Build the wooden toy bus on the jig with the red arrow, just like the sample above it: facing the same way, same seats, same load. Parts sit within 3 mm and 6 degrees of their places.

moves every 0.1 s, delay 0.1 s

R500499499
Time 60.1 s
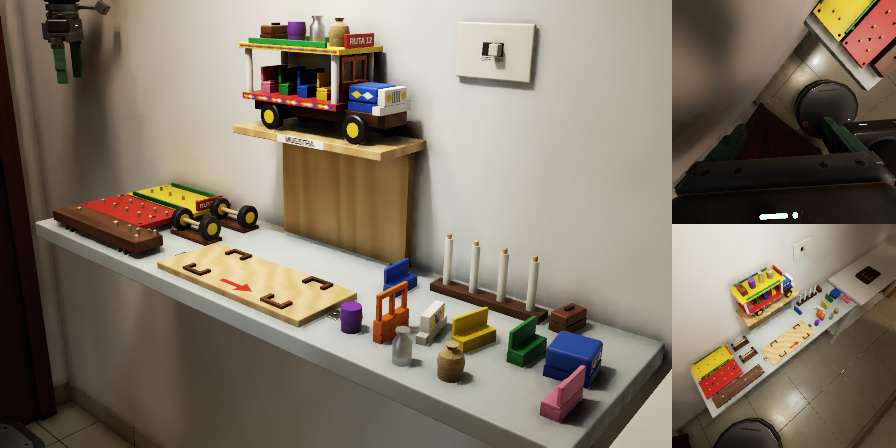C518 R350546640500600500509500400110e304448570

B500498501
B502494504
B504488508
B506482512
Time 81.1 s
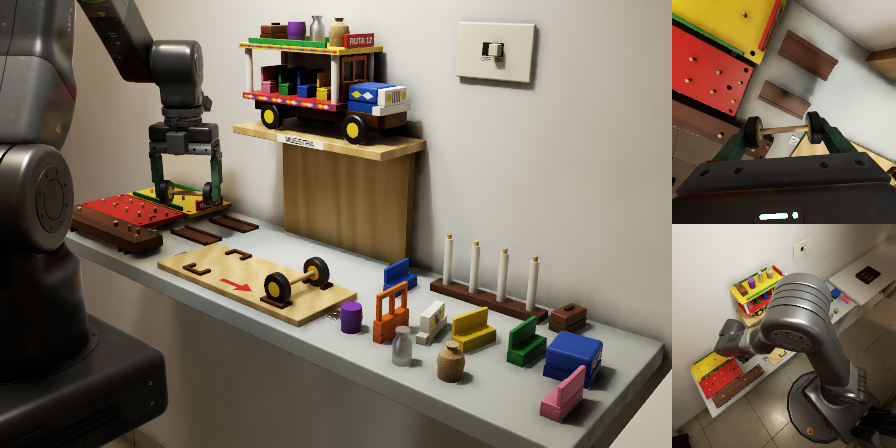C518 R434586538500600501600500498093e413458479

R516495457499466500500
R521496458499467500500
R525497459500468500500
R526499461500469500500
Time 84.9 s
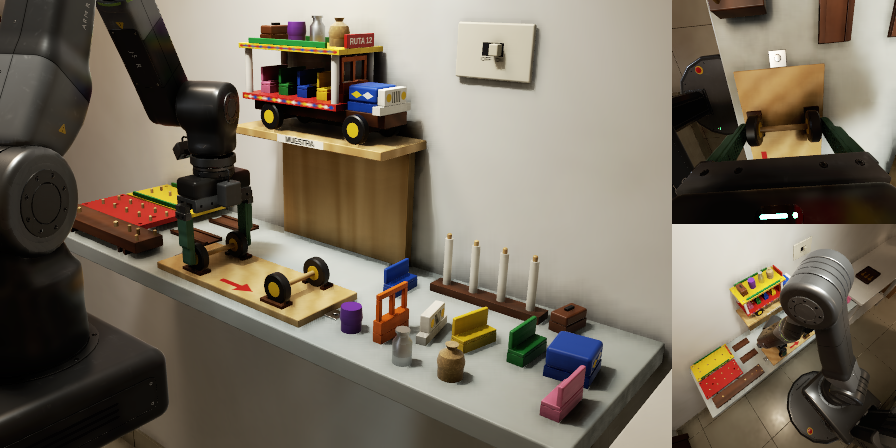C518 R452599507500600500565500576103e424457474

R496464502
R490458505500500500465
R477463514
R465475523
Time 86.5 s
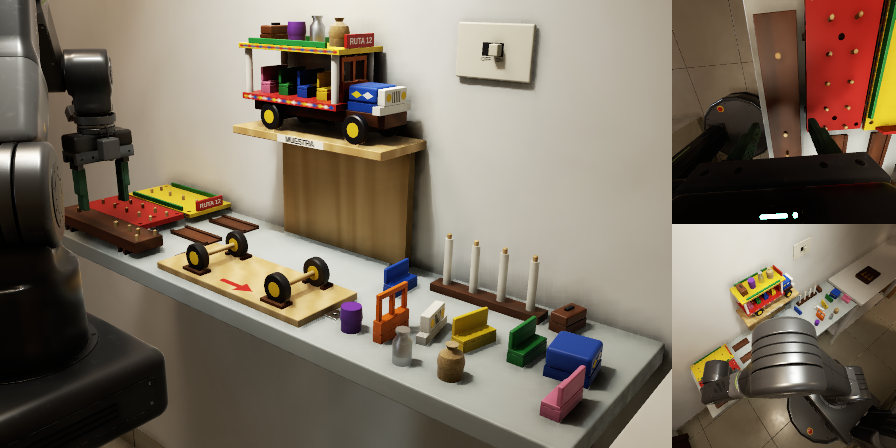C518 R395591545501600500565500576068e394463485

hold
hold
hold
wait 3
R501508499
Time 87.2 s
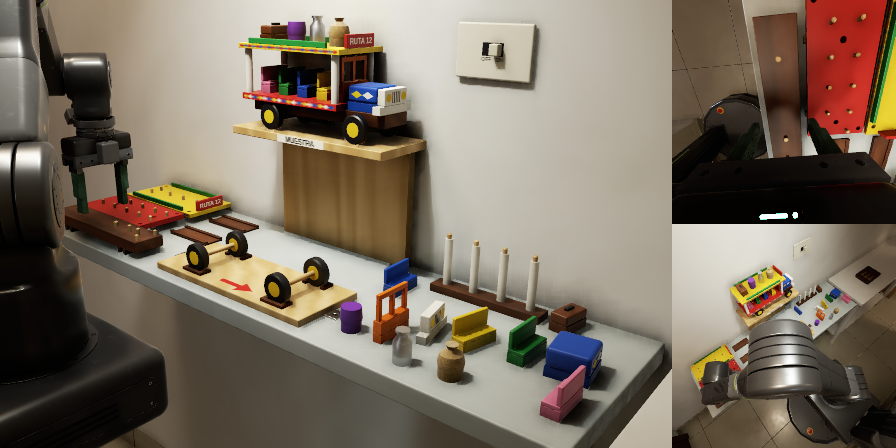C518 R395592546500600500565500576068e394463485

R500516500
R500519500
R500516499
R501509498
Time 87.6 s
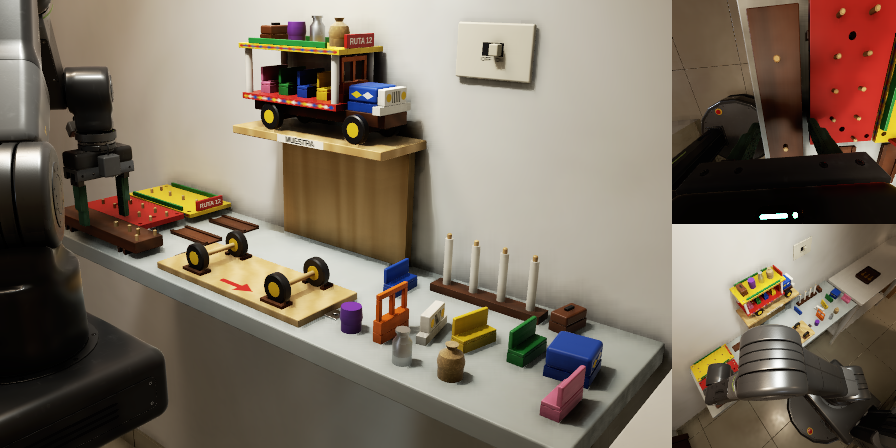C518 R395599546500600500565500576068e392466490

hold
R500500499
R500500500500500500460
R500499500500500500460
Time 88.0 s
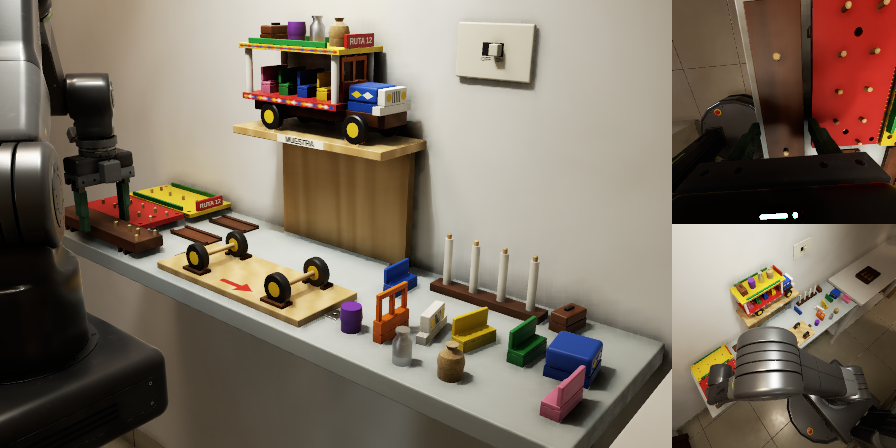C518 R395600546500600500565500576068e392467491

R500499499500500500460
hold
R501499499500500500460
R501499499500500500490
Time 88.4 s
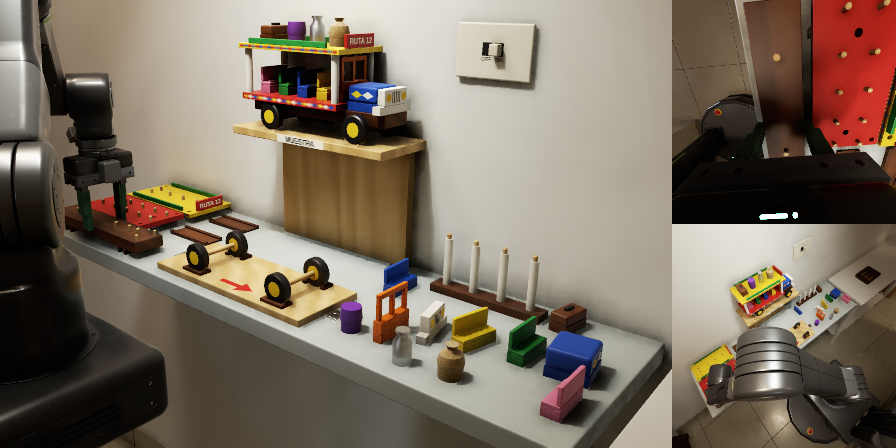C518 R395600546500600500565500576056e392467491

R501499499500500500490
R500499499500500500490
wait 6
R500491499
R501482499
R501475499
R504472496
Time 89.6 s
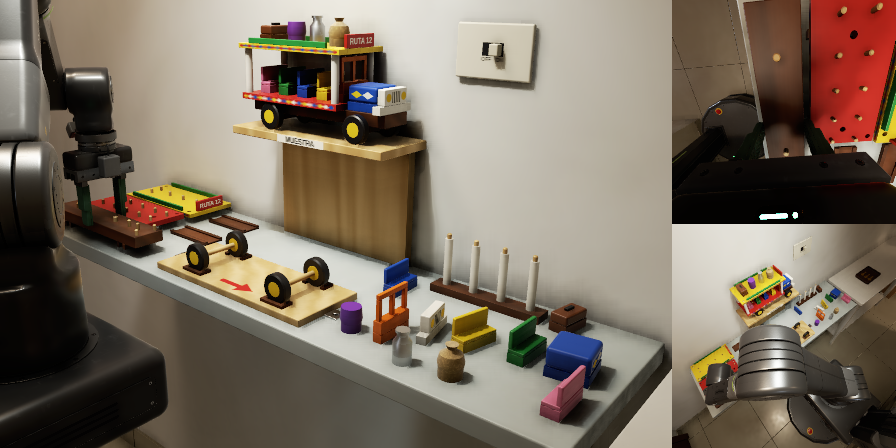C518 R395595546500600500565500576056e394464487

R515475488
R527480480
R537483472
R544485467
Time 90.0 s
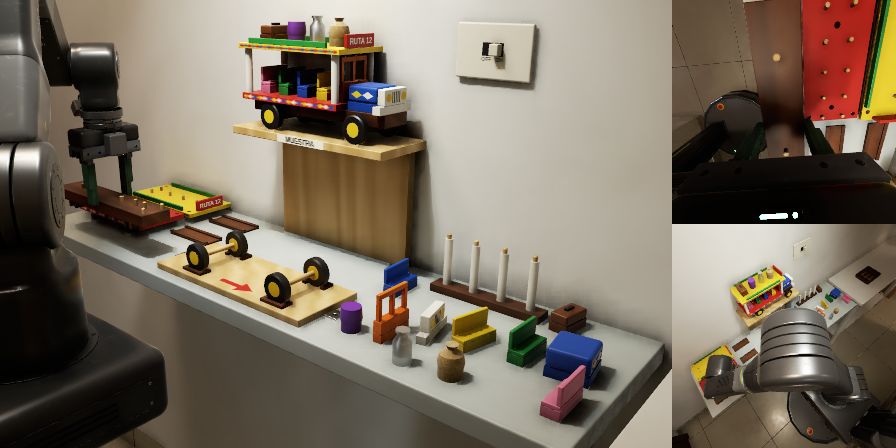C518 R401586541500600500565500576056e398459479

R547487465
R548489465500500500500
R548489465
R548489465
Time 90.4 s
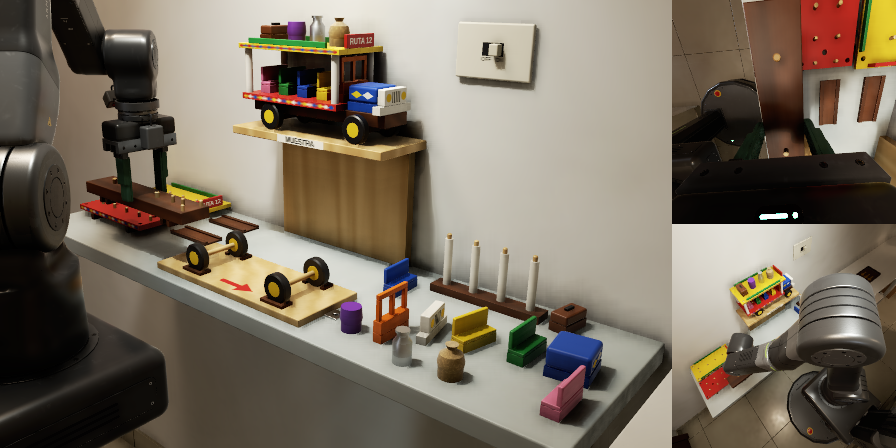C518 R424581525499600500565500576056e410451465

R548491465
R548492465
R548493465
R547495465
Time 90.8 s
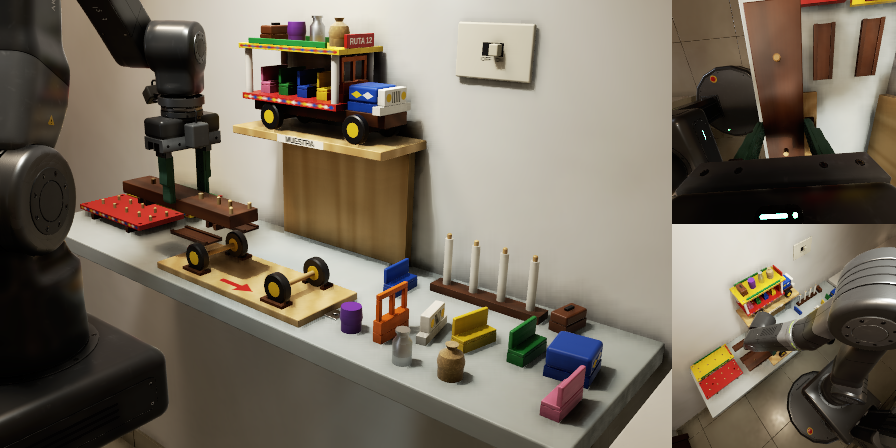C518 R442577512499600500565500576056e415449457

R545501467
R541507470
R532516477
R523523483
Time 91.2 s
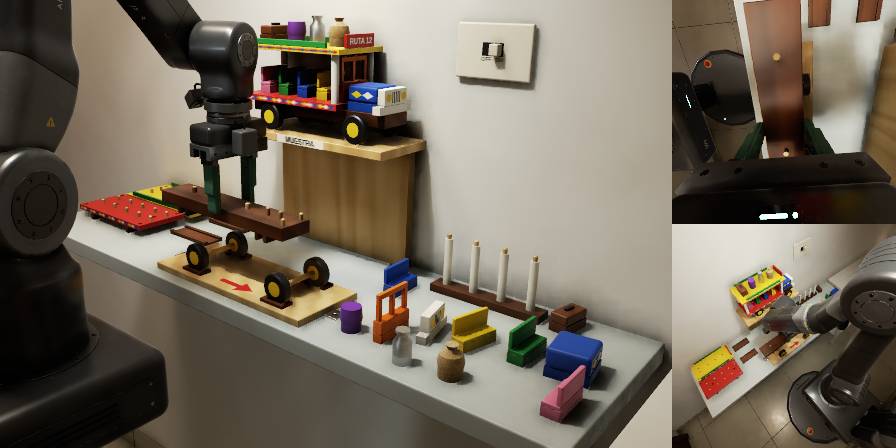C518 R462578498499600500565500576056e422448453

R514524491
R506519496
R501510499
hold
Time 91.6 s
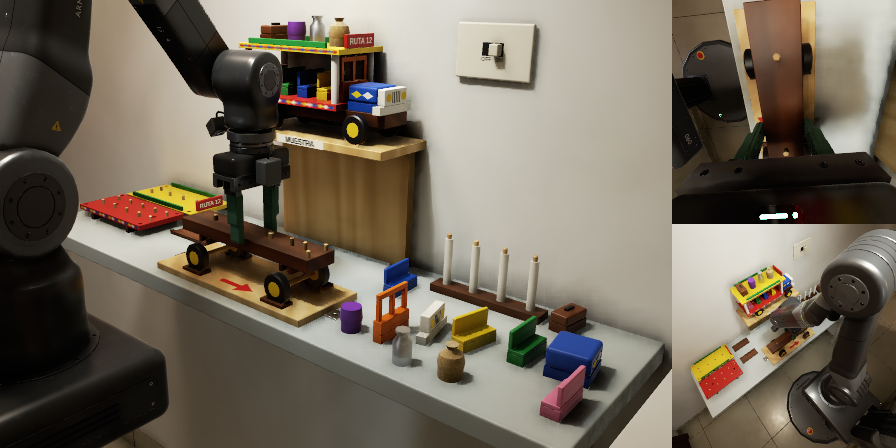C518 R469588493500600500565500576056e430452461

R499499499
hold
hold
hold
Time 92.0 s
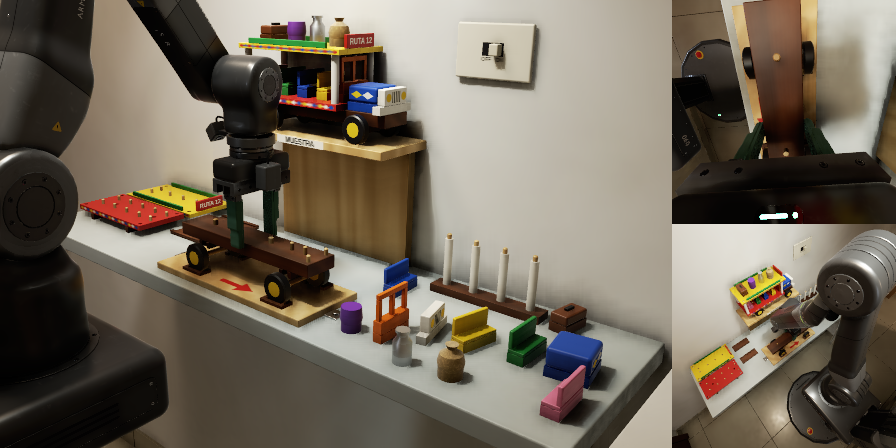C518 R469588493500600500565500576056e430452461

R499499500
hold
R499499500
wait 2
R499502500
R498505500
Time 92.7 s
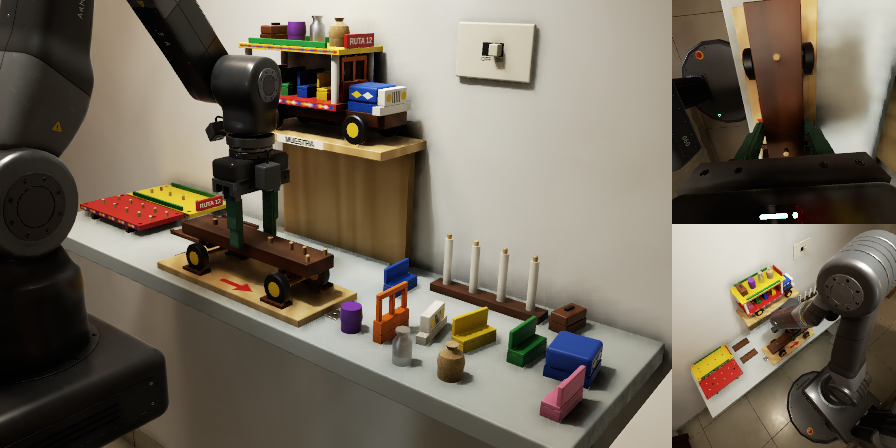C518 R469589493500600500565500576056e430452461

R499506500
R500504500
R500503499
R499502499
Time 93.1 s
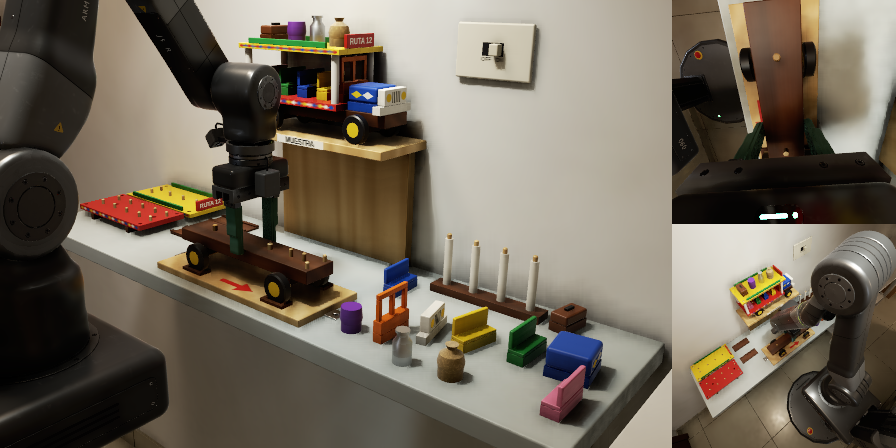C518 R468591493500600500565500576056e431453463

hold
hold
hold
R500501499
R500504499500500499514
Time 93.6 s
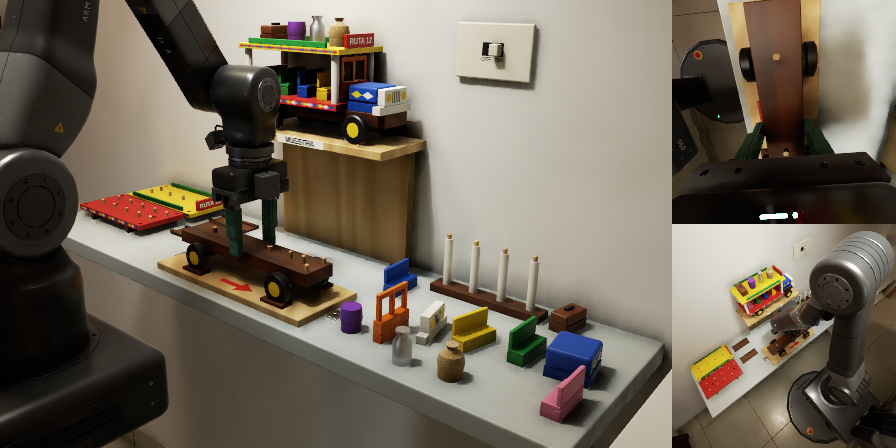C518 R468592493500600500565500576056e432454464

R500503500500500499509
hold
hold
hold
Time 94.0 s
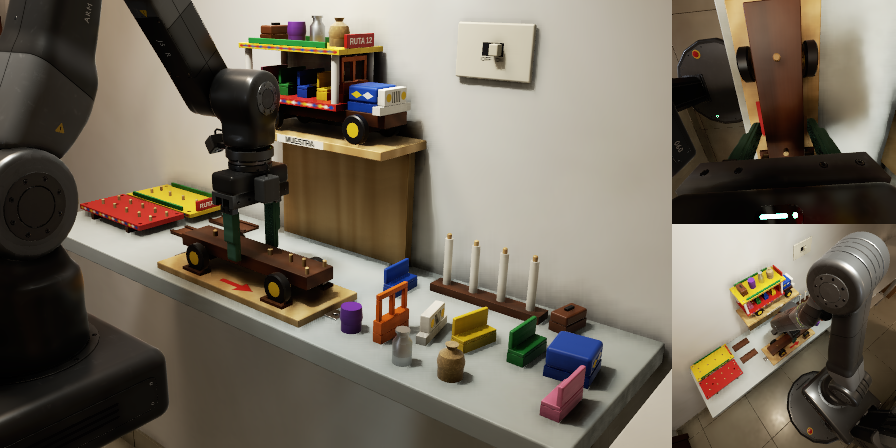C518 R468593493501600500565500576067e432454465

hold
R499500499
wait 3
R500490499
R499482500500501500509
R494480506500502500500
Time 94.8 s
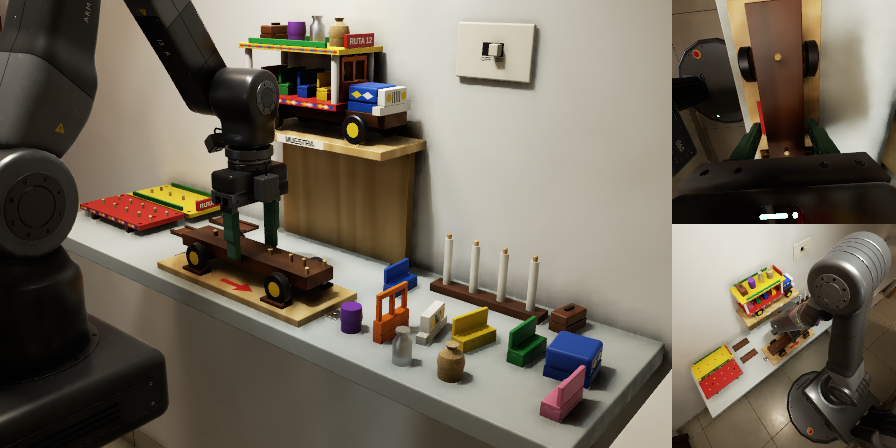C518 R468590493501600500566500576065e430452462

R487484515500504500500
R477491527500508500500
R468497536500511501500
R463500542500513501500
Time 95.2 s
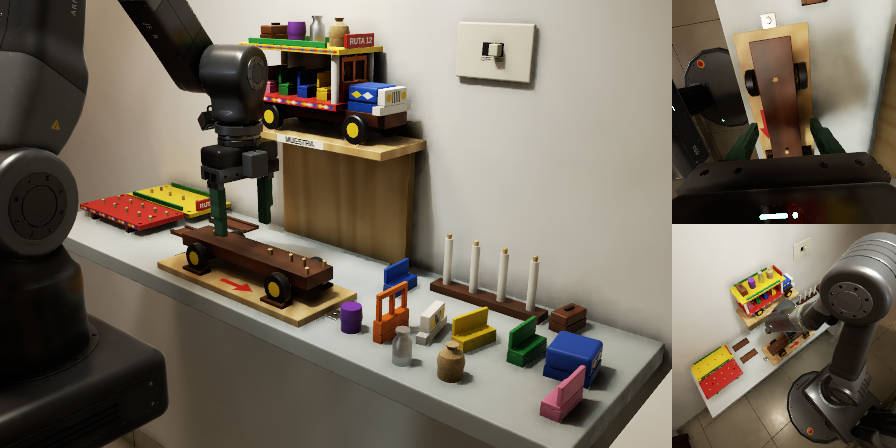C518 R463585500501600500571500571074e425451461

R461502543500514500500
R461503544501514500500
R461503544501514501500
R461503544501514501500
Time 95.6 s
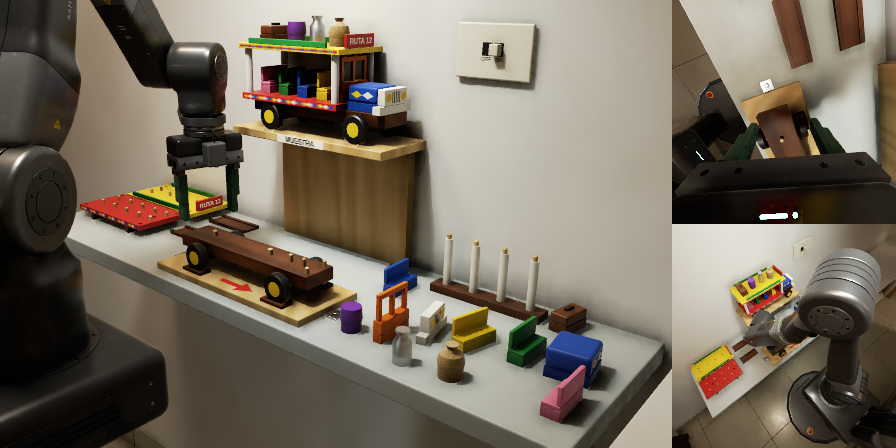C518 R444586521501600500585500553074e416455472

R461503544501513501500
R462504544501513501500
R462504544500514500500
R461504544500514500500
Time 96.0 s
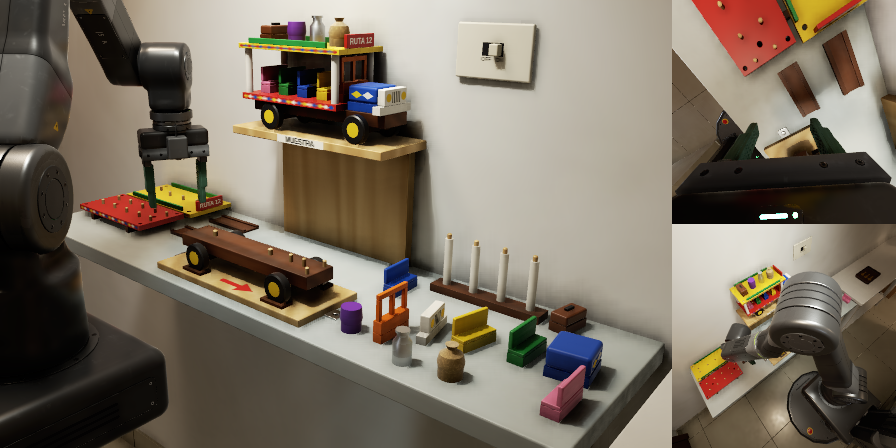C518 R429587538500600500593500537074e411458480

R461504543501513501500
R462505543501513501500
R463505543501514501500
R466505539501513501500
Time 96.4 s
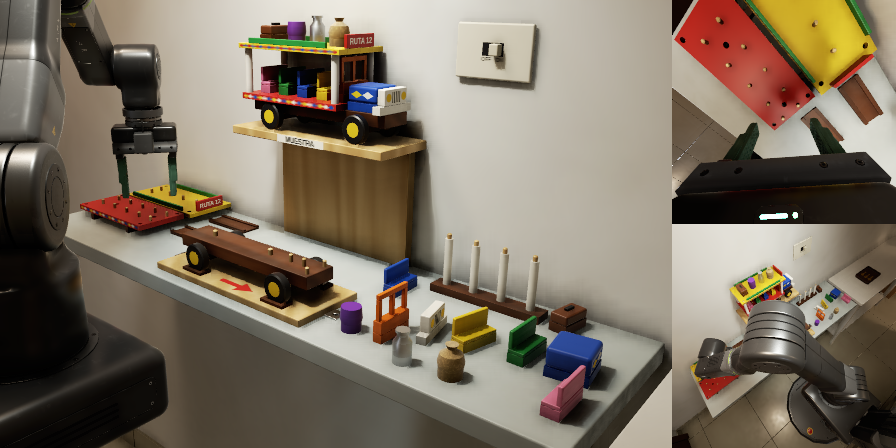C518 R409590560500600500599500514074e400469495

R471506533501510500500
R480508522500507500500
R489510511
R496506504501501501500
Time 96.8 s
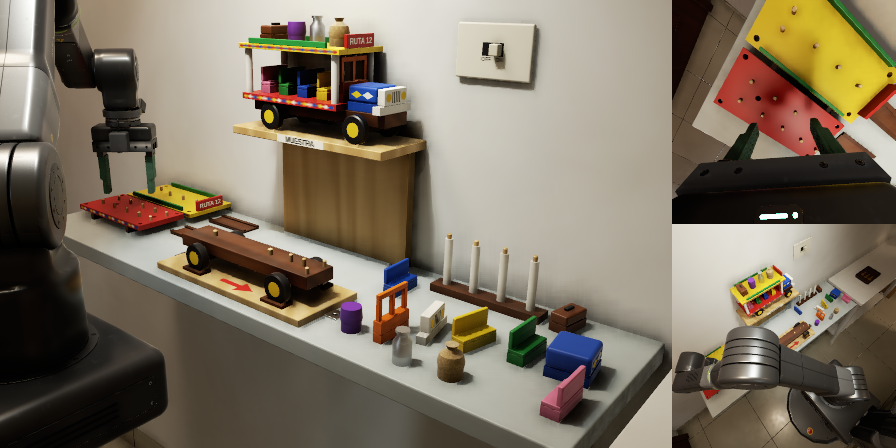C518 R398593572501600499600499501074e395475501

hold
hold
hold
hold
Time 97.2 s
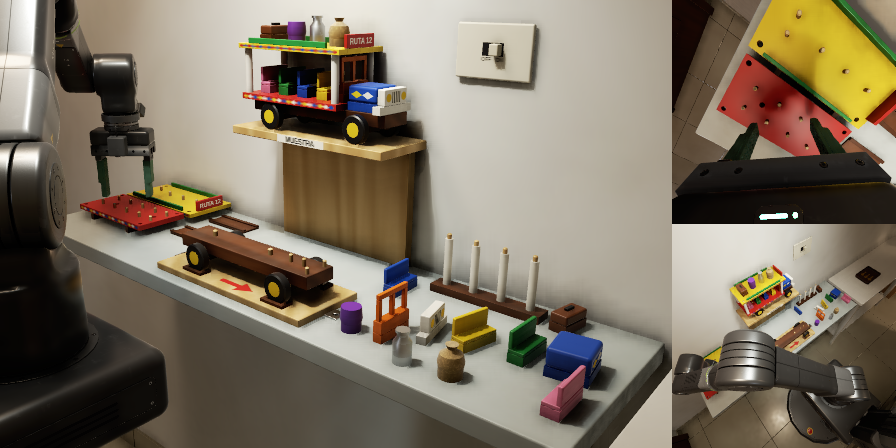C518 R397594574500600500600500500074e395476502

hold
R501499498
hold
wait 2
R499504499
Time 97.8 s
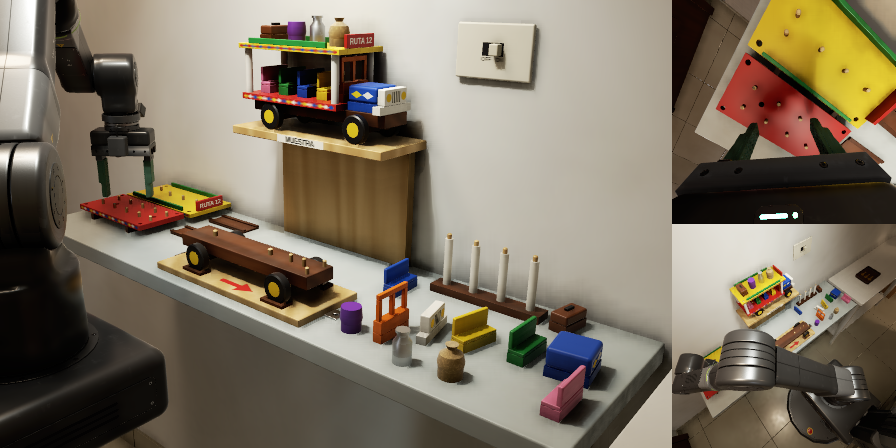C518 R398594573500600500600500500074e395476502

R499510500
R499513500500501499500
R500511500
R500506499500500500500
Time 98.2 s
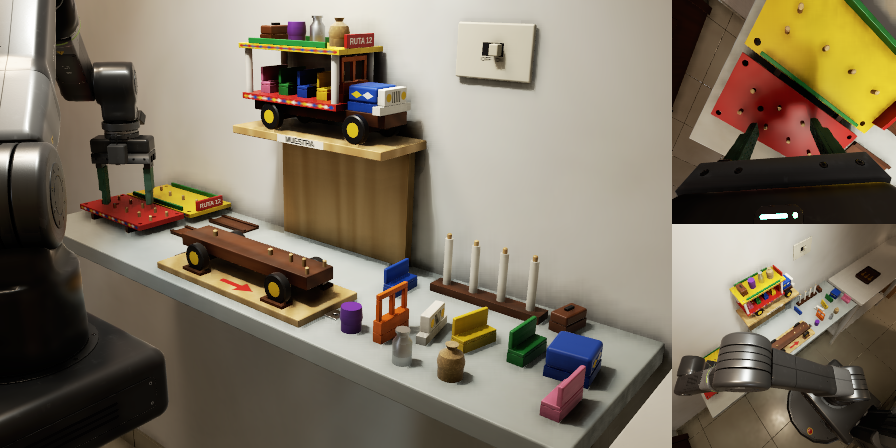C518 R397599574501600500600499499074e394479505

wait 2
R500499499500500500460
R500499499500500500460
R500499499501500500460
hold
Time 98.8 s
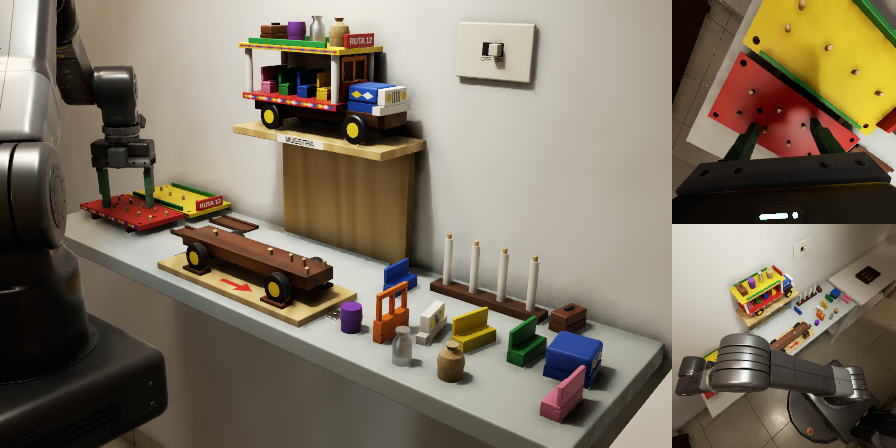C518 R397600574500600500600500499074e394479505

R500499498500500500500
R500499499500500500460
R501499499500500500490
R501499499500500500490
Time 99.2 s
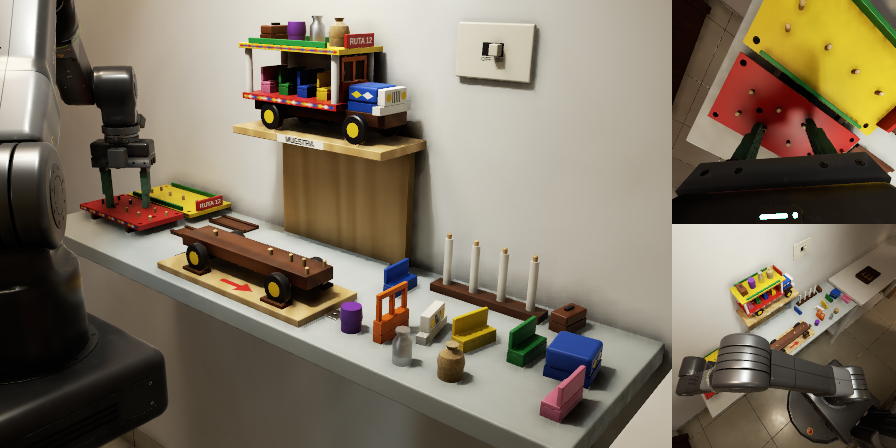C518 R397600574500600500600500499061e394479505

R500499499500500500490
hold
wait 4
R500490499
R501480499
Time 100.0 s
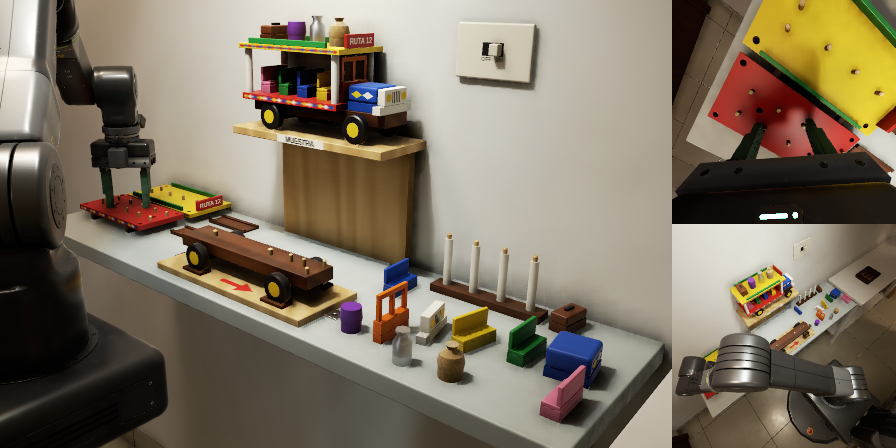C518 R397600574500600500600500499061e394479505

R502473497
R505473493
R515477480
R526483468
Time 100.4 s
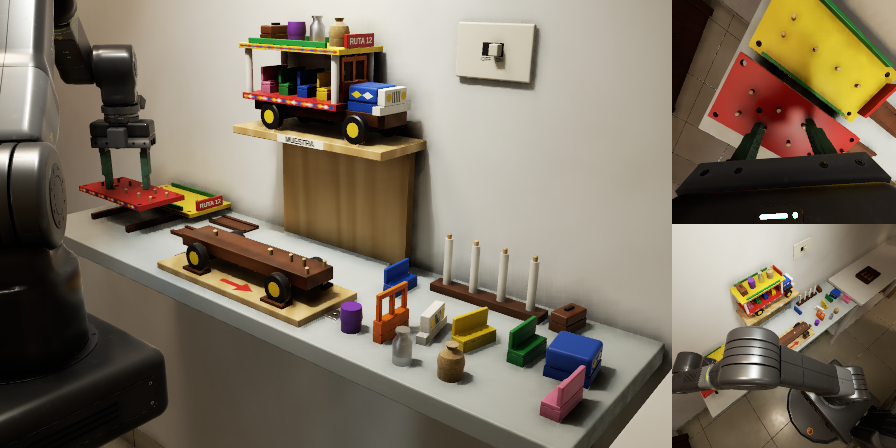C518 R399589572500600500600500499061e395474500

R535488458
R540492452
R541493450
R540493451
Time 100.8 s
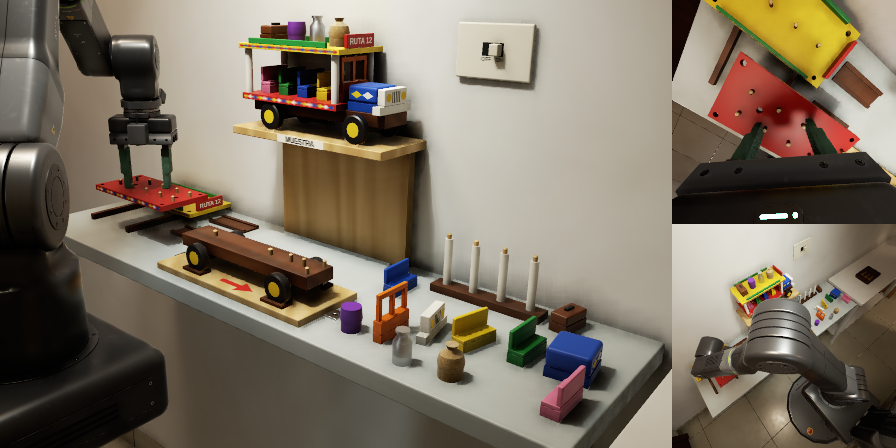C518 R417584550500600500600500499061e405461485

R540494451
R541494450
R542494450
R542495450
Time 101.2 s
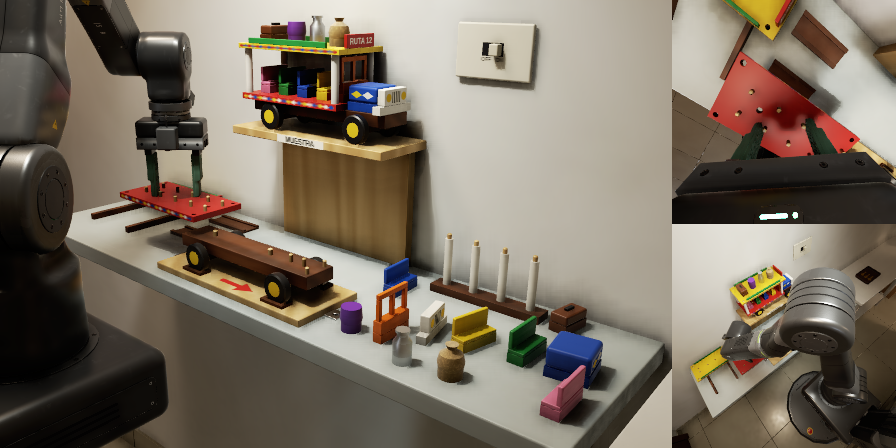C518 R433582532500600500600500499061e412456475

R541496450
R540497452
R538498455
R533499461
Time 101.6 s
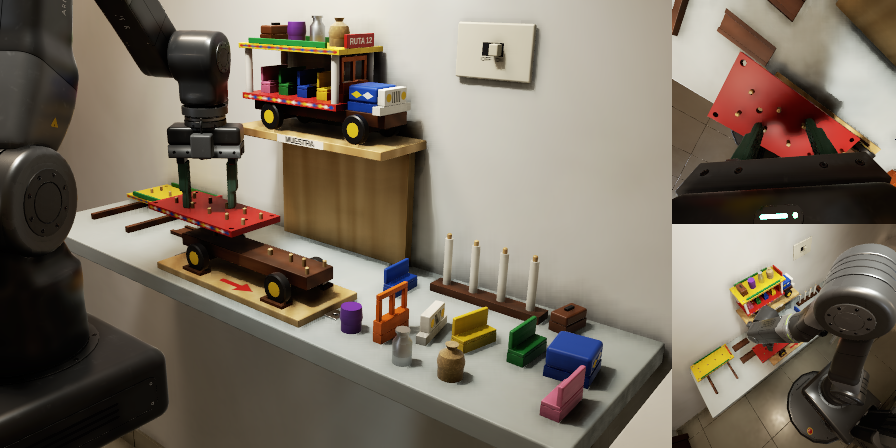C518 R453581508500600501600500499061e420450460

R522504473
R512507486
R505506495
hold
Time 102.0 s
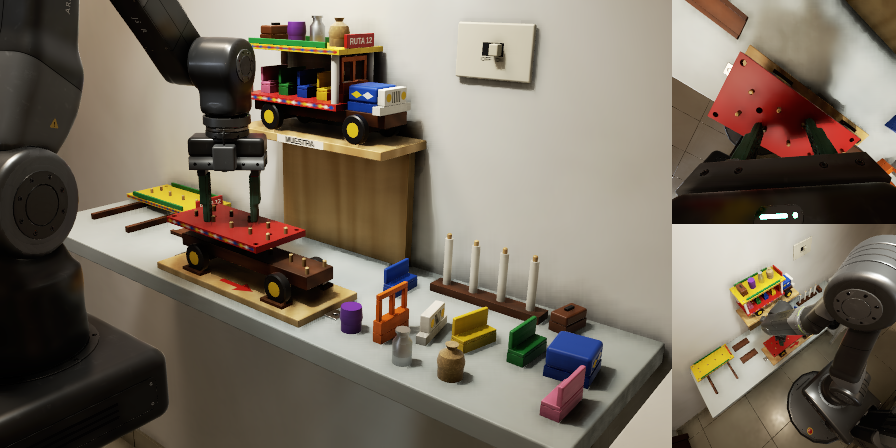C518 R460583501500600500600500499061e423450459

R500499499
hold
R500500500
R499503500
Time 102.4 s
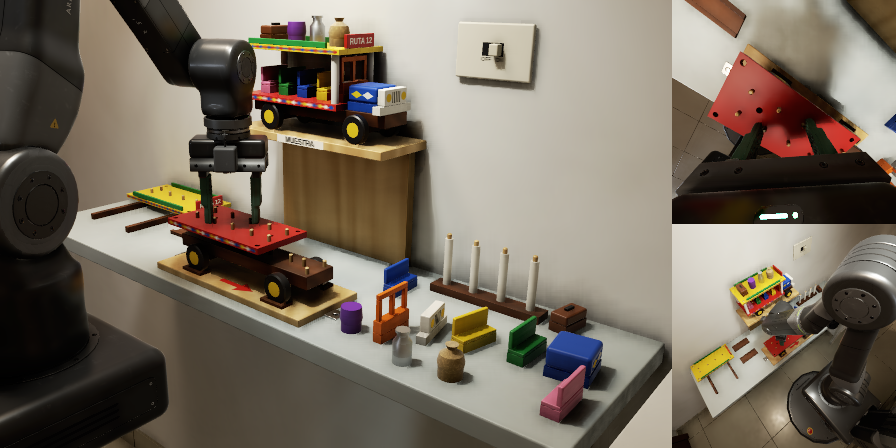C518 R460583501500600500600500499061e423450459

R498506501
R499506500
R500504500
R500503499
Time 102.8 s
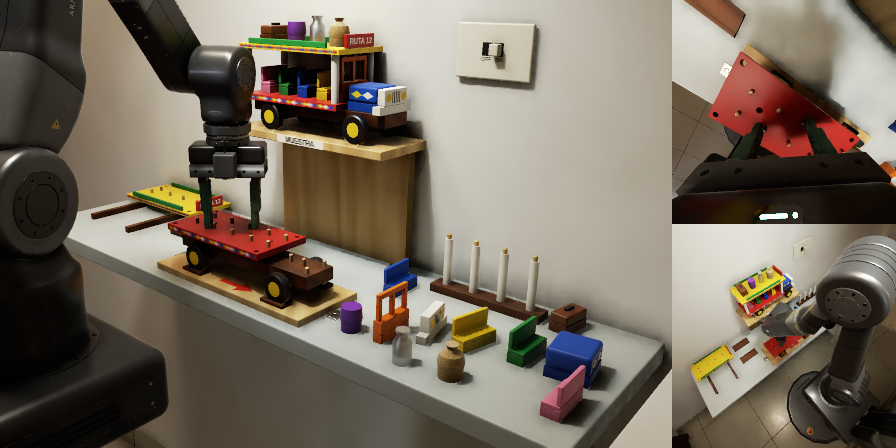C518 R460586501500600500600500499061e424451462

R499502499
R499501499
hold
hold
hold
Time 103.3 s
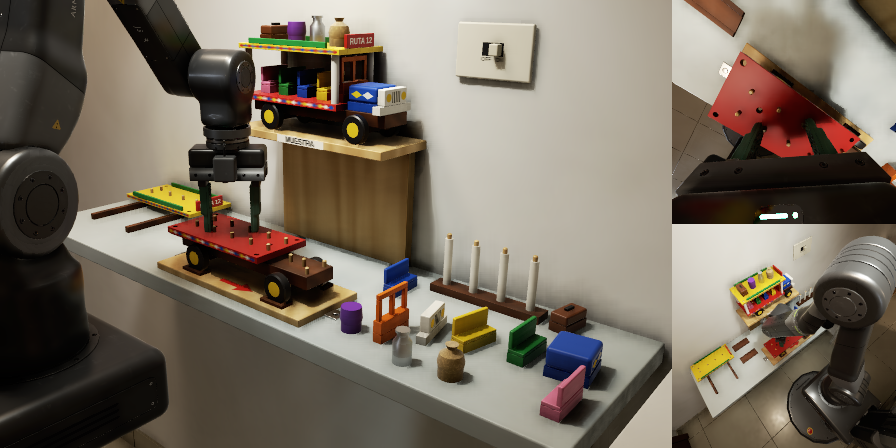C518 R459587501500600500600500499061e425452462

hold
hold
R500500500
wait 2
R499499499
hold
R500501499
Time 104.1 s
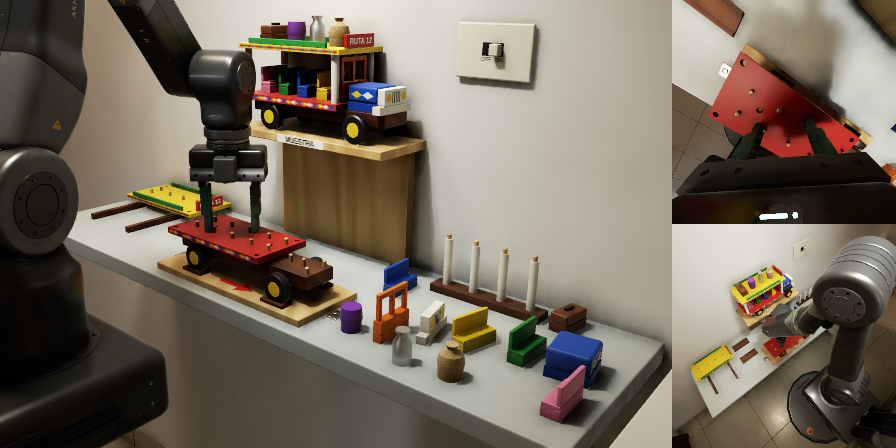C518 R459587501500600500600500499061e425452463

R500503499
R500504499500500500515
R500502500500500500510
hold
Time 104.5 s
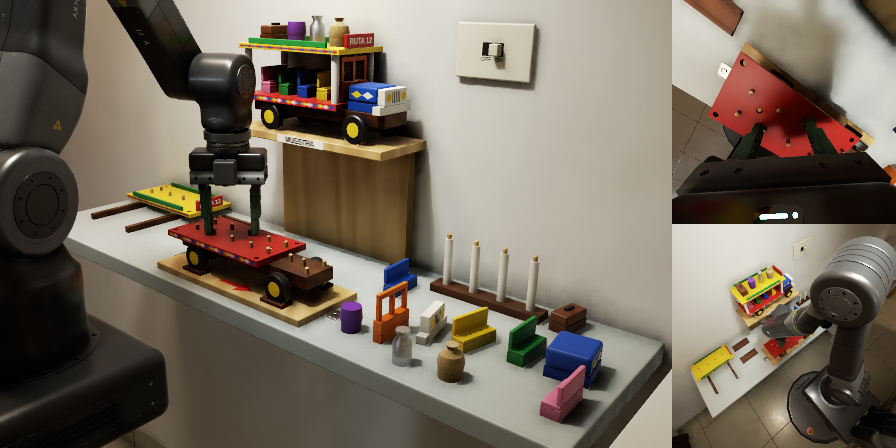C518 R459588501500600500600500499061e425452464

hold
R499499499
hold
hold
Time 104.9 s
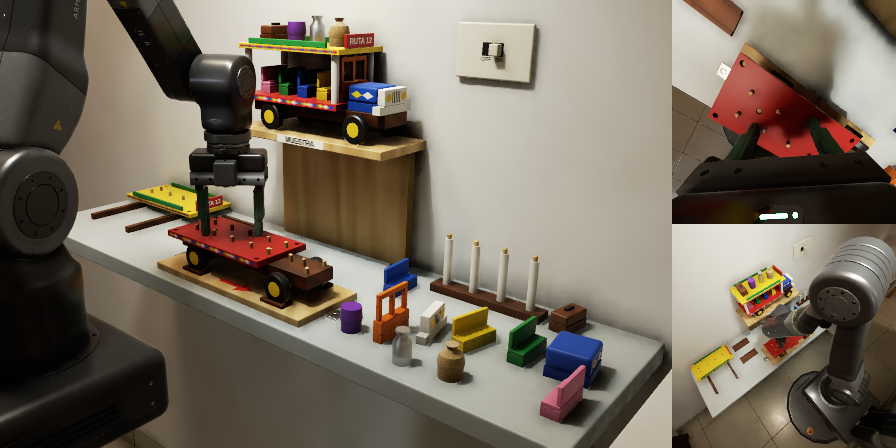C518 R459589501500600500600500499071e425452464

hold
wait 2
R501490499500499500500
R503480497
R510472490500496500500
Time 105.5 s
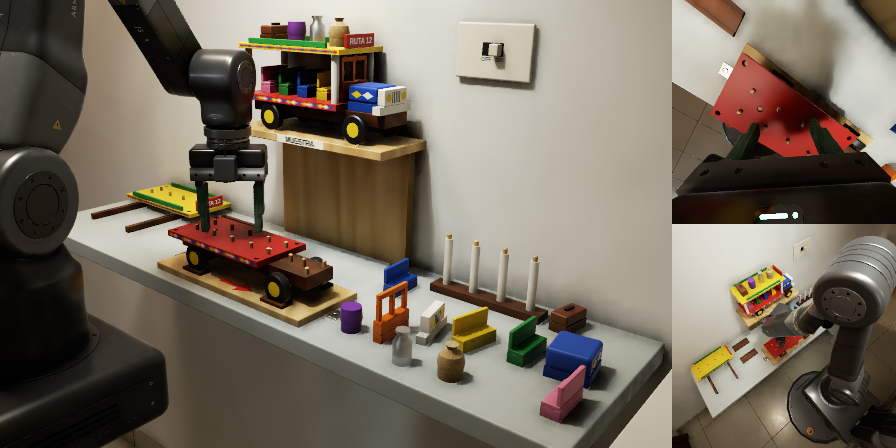C518 R460584501500600500600500500071e424451460

R519468483500492500500
R528470476500488500500
R533474471500486500500
R537478468500485500500
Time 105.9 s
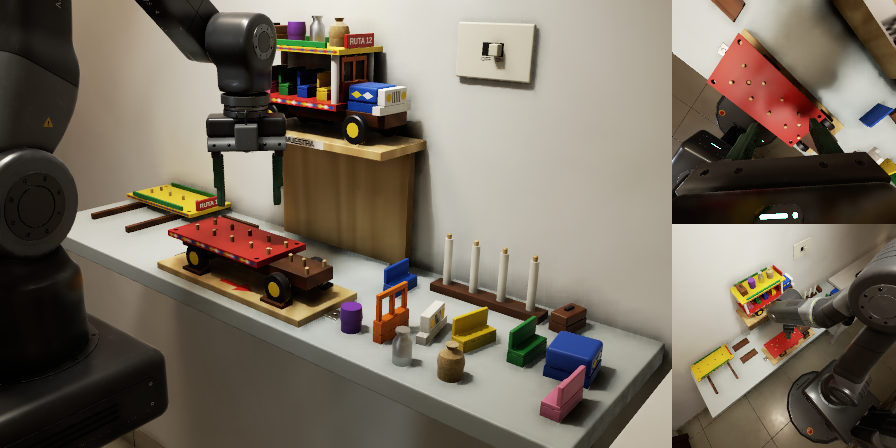C518 R471571491500600500599500517071e423447447

R540480466499483500500
R541483465499482500500
R542485464500483499500
R542487463500483499500
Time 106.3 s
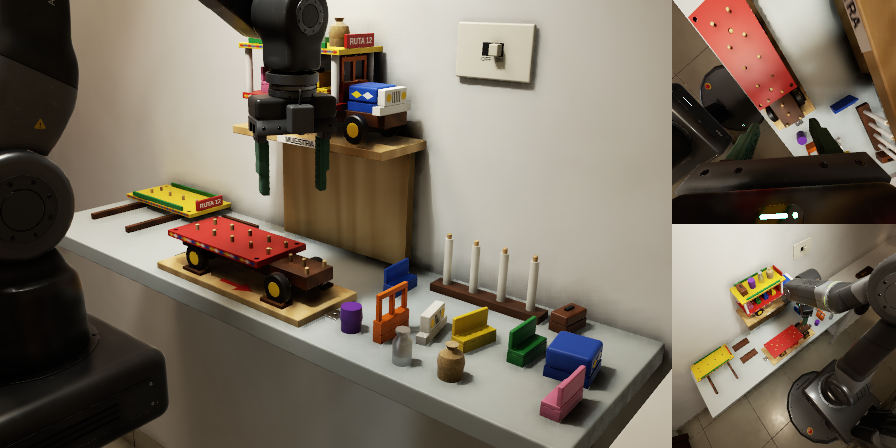C518 R487564478499600501592500539071e425447443

R542488463499482499500
R543490464499482500500
R542492465499483500500
R538495467499484499500
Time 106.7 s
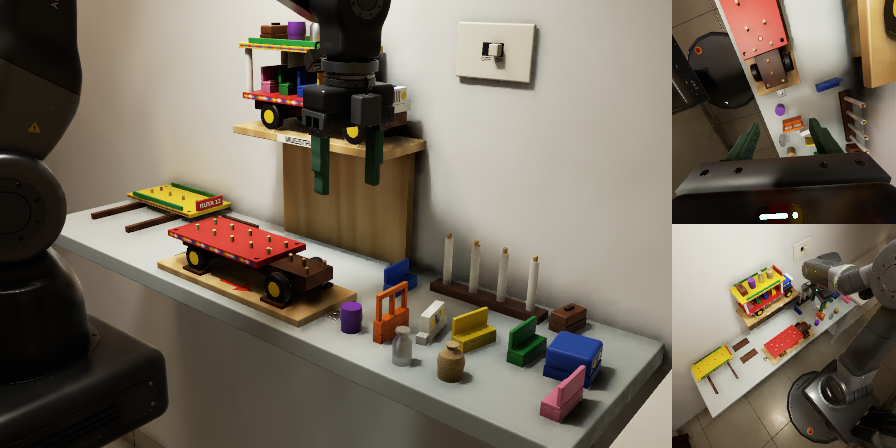C518 R508559460499600501577500564071e434448440

R532497472500486499500
R521503482500491499500
R511507490499495499500
R504505496
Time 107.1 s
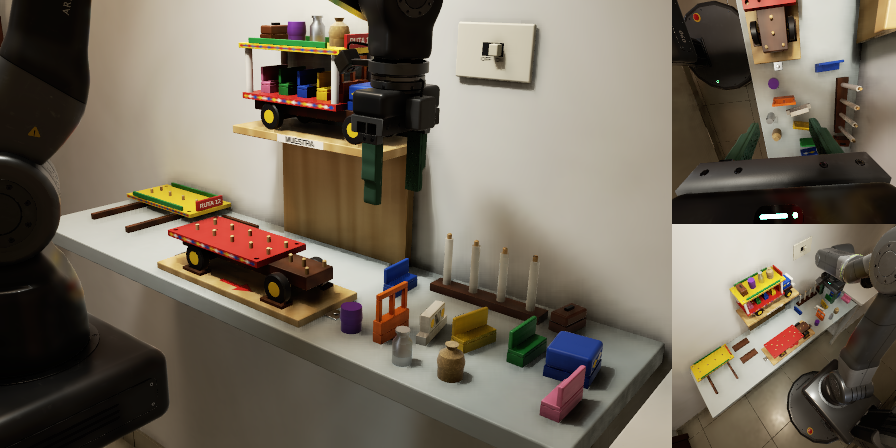C518 R518560452500600500566500575071e442450439

hold
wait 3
R499500501
hold
R498499501
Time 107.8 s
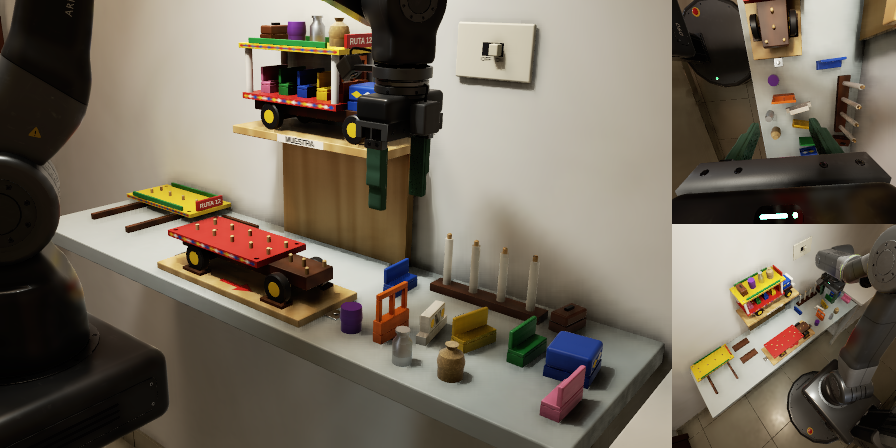C518 R518560452500600500566500575071e442450440

hold
hold
hold
R500502500
R499507500e501508500
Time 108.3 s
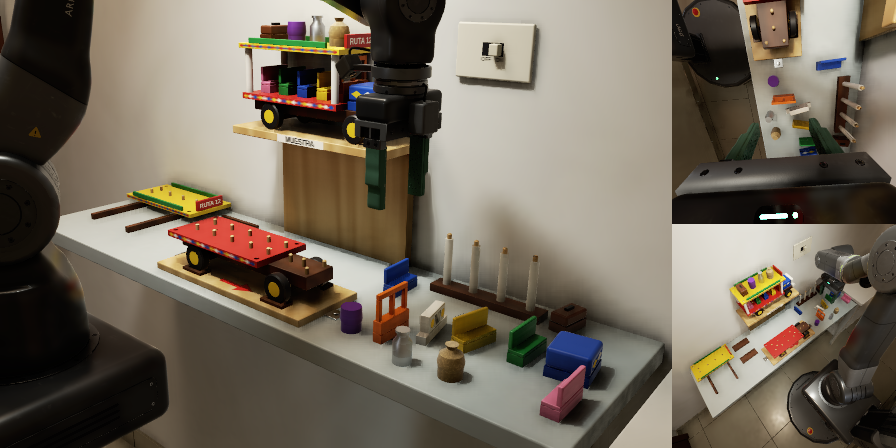C518 R518560452500600500566500575071e442450440

R499515500e500516500
R499521500e501521500
R499525500e503522501
R499523500e502521501
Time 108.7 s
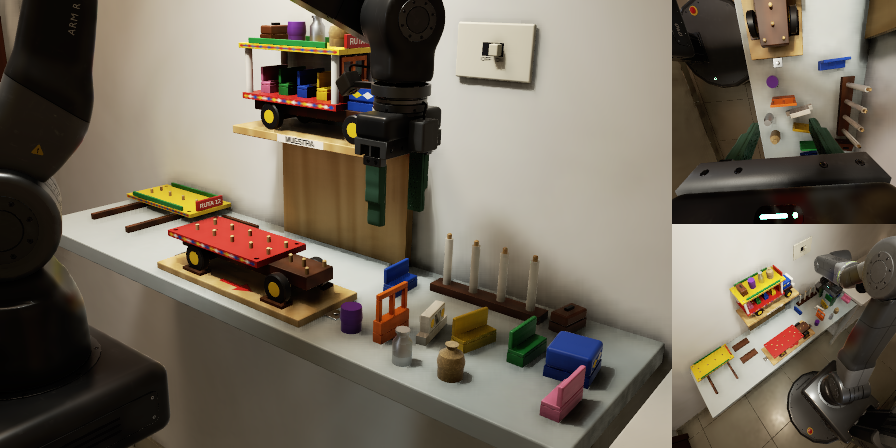C518 R518568452500600500566500575071e443458440

R499519500e500520500
R499518500e500520500
R499519500e500520500
R499519500e500520500
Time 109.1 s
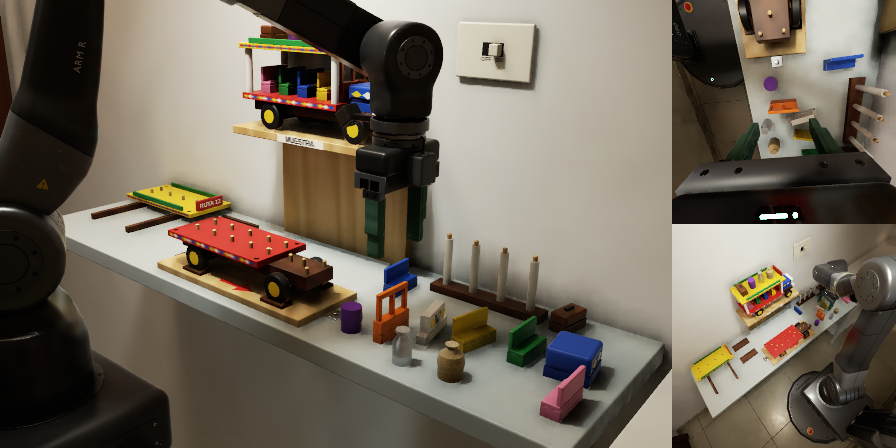C518 R518576452500600500566500575071e443465440

R499519500e500520500
R499515500e498519499
R499508500e497514499
hold
